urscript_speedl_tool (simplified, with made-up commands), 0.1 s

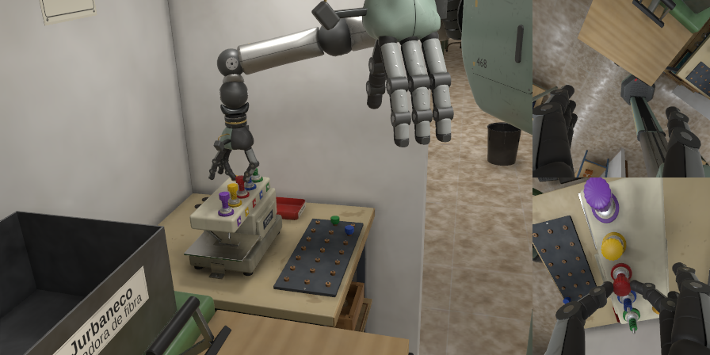R -112 567 1429, -2 100 1, -89 -2 46, 22, tips 0 -20 145, 23 79 145, 0 20 147, -23 78 145. L 139 179 624, 0 100 0, -16 0 99, 126, tips 0 76 145, 23 -74 147, 0 -74 147, -23 -74 147. Base. Camera 803, -3 37 93, 100 7 0

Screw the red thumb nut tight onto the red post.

right: speedl(in_tool([0.000, 0.000, 0.000, 0.00, 0.00, 0.00]), a=5)
right: rq_move(209)
right: set_thumb([0.000, -0.016, 0.003])
right: set_index([0.000, 0.000, 0.000])
right: set_middle([0.000, 0.014, -0.005])
right: set_ring([0.000, 0.000, 0.000])
left: speedl(in_tool([0.000, 0.000, 0.000, 0.00, 0.00, 0.00]), a=5)
left: rq_move(0)
left: set_thumb([0.000, 0.000, 0.000])
left: set_index([0.000, 0.000, 0.000])
left: set_middle([0.000, 0.000, 0.000])
left: set_ring([0.000, 0.000, 0.000])
set_base([0.000, 0.000, 0.00])
